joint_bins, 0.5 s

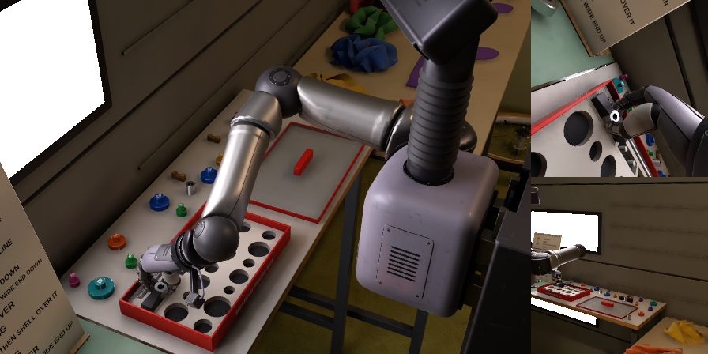R joints 99 4 69 108 48 83 -81, 445 119 39, 15 -16 -98, 98 18 12, 16, tips 12 24 105, 20 53 105, 6 52 105, -9 36 47. Torso joints 808. Base. Camera -87 762 914, 36 -70 -61, -89 -46 0

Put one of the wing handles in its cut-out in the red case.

121 145 134 125 139 103 119 1 128 128 128 128 128 128 128 128 128 128 128 128 128 128 128 128
